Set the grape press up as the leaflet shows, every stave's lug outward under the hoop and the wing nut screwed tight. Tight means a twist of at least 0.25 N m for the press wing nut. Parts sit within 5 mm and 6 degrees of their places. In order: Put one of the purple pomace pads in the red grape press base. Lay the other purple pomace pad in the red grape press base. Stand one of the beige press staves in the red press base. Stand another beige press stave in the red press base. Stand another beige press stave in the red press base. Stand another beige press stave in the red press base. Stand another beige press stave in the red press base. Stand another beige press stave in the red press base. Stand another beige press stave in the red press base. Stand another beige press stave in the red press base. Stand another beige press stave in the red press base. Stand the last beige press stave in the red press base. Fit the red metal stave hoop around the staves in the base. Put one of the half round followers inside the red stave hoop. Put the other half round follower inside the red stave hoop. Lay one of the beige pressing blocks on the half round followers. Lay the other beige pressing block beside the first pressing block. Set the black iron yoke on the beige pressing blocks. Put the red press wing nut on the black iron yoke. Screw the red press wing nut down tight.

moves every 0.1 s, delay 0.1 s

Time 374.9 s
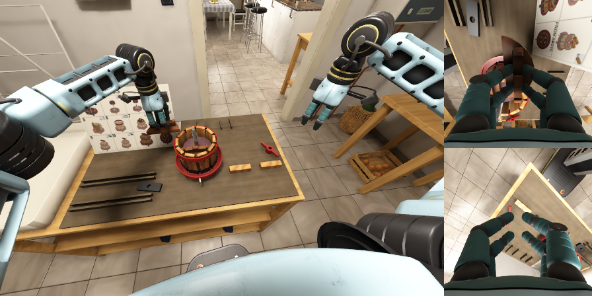C552 R566576341500600500433500426011t519486631i519514631m481514631r481485631e611544283 L445592360499600503487497599008t519512630i519488631m481488631r481512631e417541288

L563501503
L543508500502501500500
L525512499
L510510498
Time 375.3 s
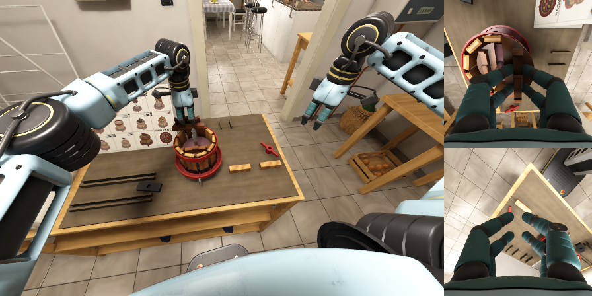C552 R565576341500600500433500426011t519486631i519514631m481514631r481485631e611544283 L465593362499600505487495599008t519512630i519488631m481488631r481512631e430542291

L503506498
hold
hold
hold
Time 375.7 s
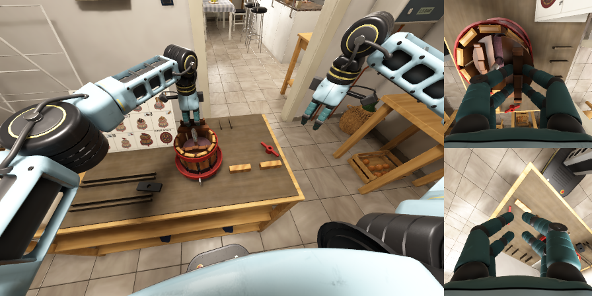C552 R565576341500600500433500426011t519486631i519514631m481514631r481485631e611544283 L467595362499600505488495599008t519512630i519488631m481488631r481512631e431543291

hold
hold
hold
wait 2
L498499497
